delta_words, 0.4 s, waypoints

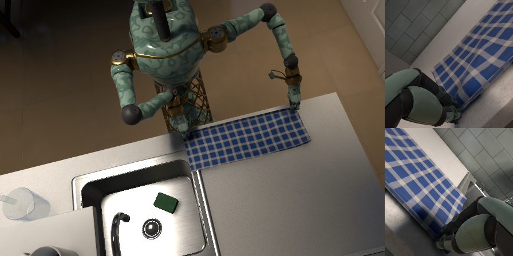R -169 1258 540, 5 99 -17, 26 -17 -95, 0, tips 12 34 105, 18 41 105, 3 39 106. L 279 1257 640, 4 98 -17, -21 18 96, 0, tips 12 -36 105, 18 -42 105, 3 -36 105. Camera 2182, -10 91 41, 99 11 0

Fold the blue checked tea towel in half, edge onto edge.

R right 2 up 25 near 10 tipnear 5 tipright 1t504533482i498480489m501488493 L right 3 up 24 near 11 tipnear 5 ccw 1 tipright 1t504471484i498520490m501509494
